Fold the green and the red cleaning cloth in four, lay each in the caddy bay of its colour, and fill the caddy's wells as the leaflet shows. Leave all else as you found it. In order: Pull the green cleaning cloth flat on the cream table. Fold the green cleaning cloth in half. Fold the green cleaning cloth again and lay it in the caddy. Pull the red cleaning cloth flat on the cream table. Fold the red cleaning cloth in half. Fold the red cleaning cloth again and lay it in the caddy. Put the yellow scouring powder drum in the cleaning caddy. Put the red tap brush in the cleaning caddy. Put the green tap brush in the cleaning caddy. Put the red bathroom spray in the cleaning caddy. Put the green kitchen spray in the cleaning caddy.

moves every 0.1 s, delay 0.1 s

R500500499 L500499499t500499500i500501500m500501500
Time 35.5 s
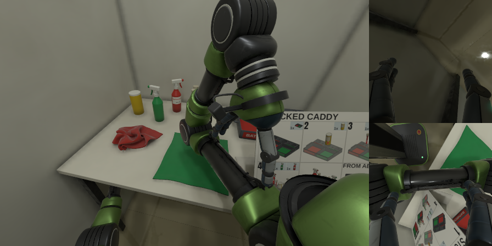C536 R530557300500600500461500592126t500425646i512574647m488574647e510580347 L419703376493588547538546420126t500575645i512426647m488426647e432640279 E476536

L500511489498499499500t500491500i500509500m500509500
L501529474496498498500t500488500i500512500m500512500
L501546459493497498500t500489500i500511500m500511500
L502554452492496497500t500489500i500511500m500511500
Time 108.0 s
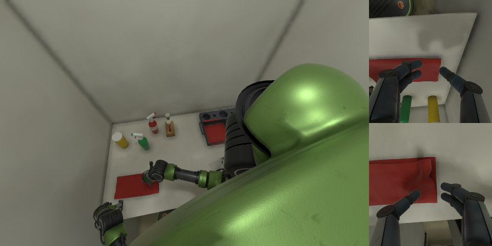C557 R452728288500600500599500515041t500471645i512528647m488528647e552656272 L401723255490595531401490496034t500526646i512475646m488475647e475647173 E462557

R501502499500501500500
R501513499500503500500
R501526499499505500500
R501533499499505499500
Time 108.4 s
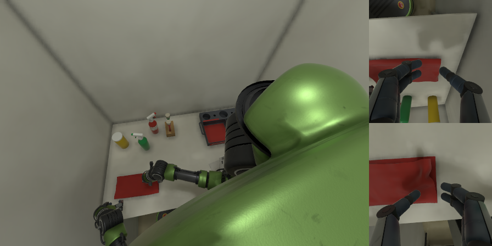C557 R452730288500600500599500514041t500471645i512528647m488528647e551656272 L400723255490595531401490496034t500526646i512475646m488475647e474647174 E462557

R501532500
R501524500
R501517500
R501509500
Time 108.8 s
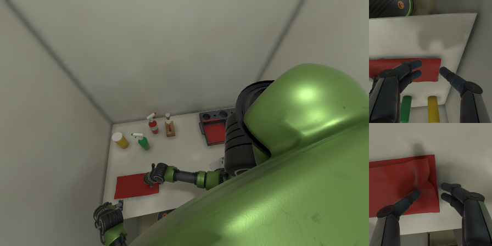C557 R452739287501600499600499510041t500471645i512528647m488528647e549656273 L401723255490595531401490496034t500526646i512475646m488475647e475647174 E462557

hold
hold
hold
Rt500504500i500495500m500495500
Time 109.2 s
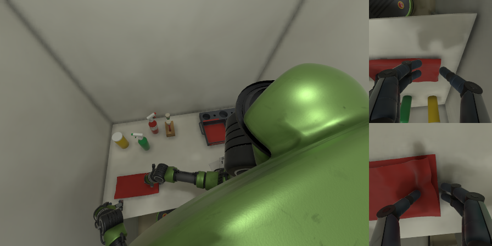C557 R452741288500600499600500510040t500472645i512528647m488528647e549657273 L400723255490595531401490496034t500526646i512475646m488475647e474647174 E462557

hold
Ri500495500m500495500
Rt500504500i500495500m500495500
Ri500495500m500495500
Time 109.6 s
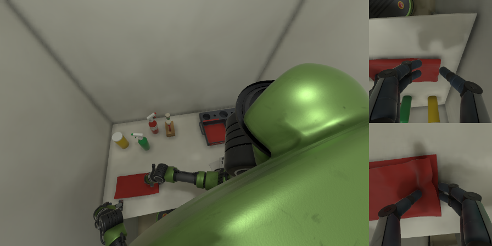C557 R452741287500600499600500510031t500475645i512523647m488522647e549657273 L401723255490595531401490496034t500526646i512475646m488475647e475647174 E462557

Rt500504501i500495500m500495500
Rt500504501i500495500m500495500
Rt500504500i500495500m500495500
Rt500505500i500495500m500495500
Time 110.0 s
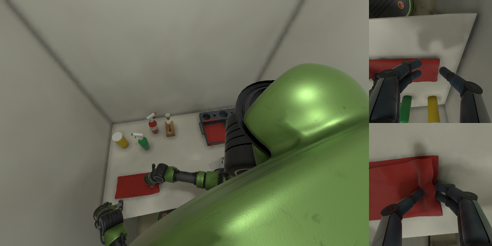C557 R452741288500600499600500510021t500479646i512517647m488517647e549656273 L401723255490595531401490496034t500526646i512475646m488475647e475647174 E462557

Rt500505500i500495500m500495500
Rt500505500i500495500m500495500
Rt500505500i500495500m500495500
Rt500505500i500494500m500494500
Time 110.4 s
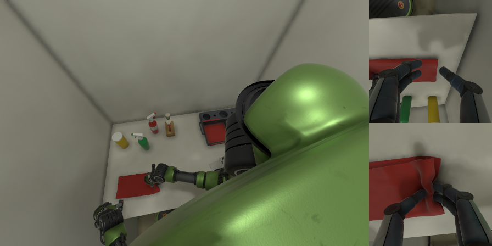C557 R452741288500600499600500510011t500484645i512512647m488511647e549657273 L401723255490595531401490496034t500526646i512475646m488475647e475647174 E462557

Rt500505500i500494500m500494500
Rt500499500i500493499m500494499
Rt500499500i500492499m500493499
Ri500492499m500493499
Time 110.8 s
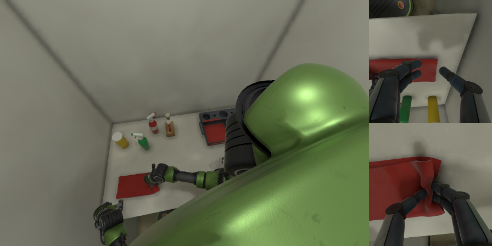C557 R452741288500600500600500510007t500484646i512508648m488507647e549656273 L401723255490595531401490496034t500526646i512475646m488475647e474647174 E462557

Ri500492499m500493499
Rt500508497i500492496m500494497
Rt500521491i500483491m500484492
R501503500500500500500t500531483i500475485m500476486
Rt500533481i500474484m500475484
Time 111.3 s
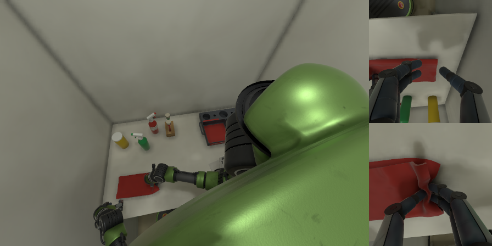C557 R452741288500600500600500510001t500485645i512504647m488503647e549656273 L401723255490595531401490496034t500526646i512475646m488475647e474647174 E462557

R499496499t500531482i500475485
R494484499m500476485
R484471498
R472460498
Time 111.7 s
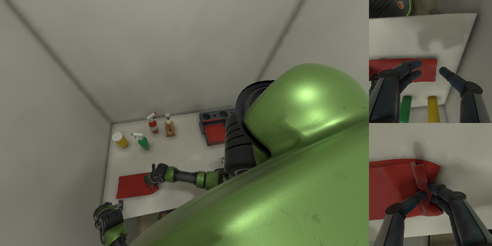C557 R451739287500600500600500510000t500486644i512502646m488502646e549657273 L401723255490595531401490496034t500526646i512475646m488475647e474647174 E462557

R461456496
R453457495
R447463494
R443472494
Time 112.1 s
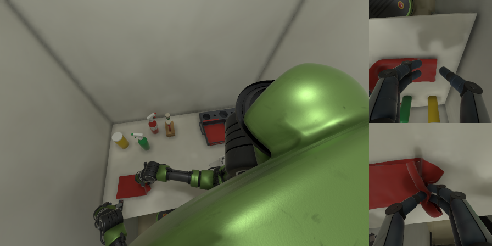C557 R438725286500600500600500510000t500486644i512502646m488502646e538657275 L401723255490595531401490496034t500526646i512475646m488475647e475647174 E462557

R442486493
R444503494
R449519494
R456529495
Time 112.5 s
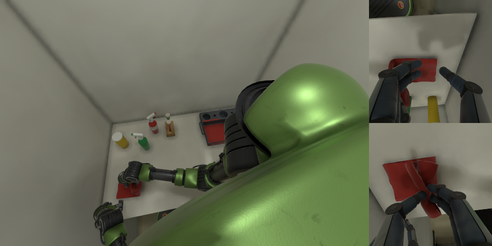C557 R422721284500600500600500510000t500486644i512502646m488502646e524657277 L401723255490595531401490496034t500526646i512475646m488475647e475647174 E462557

R468527496501500501500
R483517498
R494507499
hold
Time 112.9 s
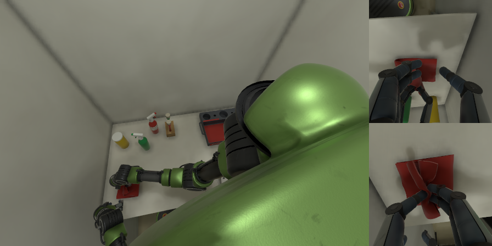C557 R409729283501600500599499510000t500486644i512502646m488502646e511654278 L401723255490595531401490496034t500526646i512475646m488475647e475647174 E462557

hold
hold
hold
hold
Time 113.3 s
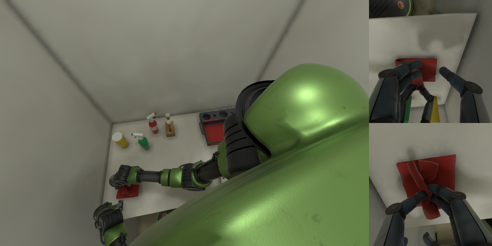C557 R409730283500600500599500510000t500486644i512502646m488502646e510654278 L401723255490595531401490496034t500526646i512475646m488475647e475647174 E462557

R494505499
R489511499
R487516498
R490518499
